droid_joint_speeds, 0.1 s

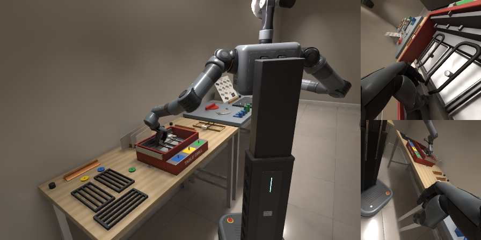R joints -2 53 -14 116 84 -79 -69, 401 -249 168, 0 1 -100, -8 100 1, 25, tips 17 26 124, 25 68 124, 6 68 124, -13 41 67. L joints -45 40 27 94 94 -50 -94, 212 592 74, 16 23 -96, -80 59 1, 33, tips 16 -21 123, 26 -70 125, 6 -71 124, -14 -43 56. Torso joints 875. Base. Camera -1027 432 656, 94 1 -33, -1 -100 -6

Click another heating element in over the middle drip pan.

[0.01, 0.00, -0.01, 0.00, 0.00, 0.00, 0.01, 0.75, 0.000, 0.000, 0.000, 0.000, 0.000, 0.000, 0.000, 0.000, 0.000, 0.000, 0.000, 0.000, 0.04, -0.01, -0.02, -0.06, 0.01, 0.00, -0.04, 0.81, 0.000, 0.000, 0.000, 0.000, 0.000, 0.000, 0.000, 0.000, 0.000, 0.000, 0.000, 0.000, -0.001, 0.000, 0.000, 0.01]
